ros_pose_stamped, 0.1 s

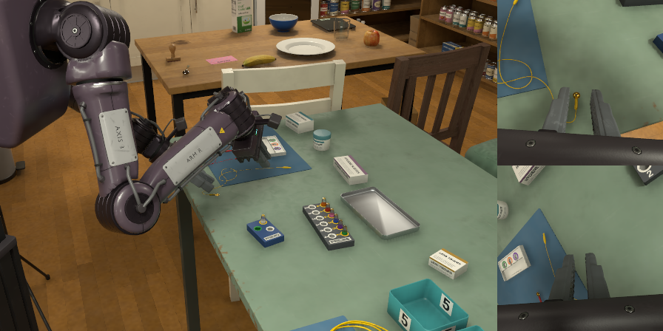R 393 -443 101, 49 -27 -83, -87 -10 -48, 12. L 353 -310 37, 23 -73 -64, -95 -30 0, 24. Camera -760 -753 731, 84 26 -48, 28 -96 -2
right_pose: {position: {x: 0.3933, y: -0.4435, z: 0.1010}, orientation: {x: -0.685, y: 0.667, z: -0.283, w: 0.076}}
right_gripper: {position: 0.0120}
left_pose: {position: {x: 0.3534, y: -0.3101, z: 0.0368}, orientation: {x: 0.730, y: -0.536, z: 0.341, w: 0.252}}
left_gripper: {position: 0.0235}

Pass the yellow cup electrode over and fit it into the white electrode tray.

right_pose: {position: {x: 0.3933, y: -0.4433, z: 0.1012}, orientation: {x: -0.685, y: 0.667, z: -0.283, w: 0.076}}
left_pose: {position: {x: 0.3537, y: -0.3105, z: 0.0358}, orientation: {x: 0.729, y: -0.535, z: 0.343, w: 0.254}}
left_gripper: {position: 0.0115}
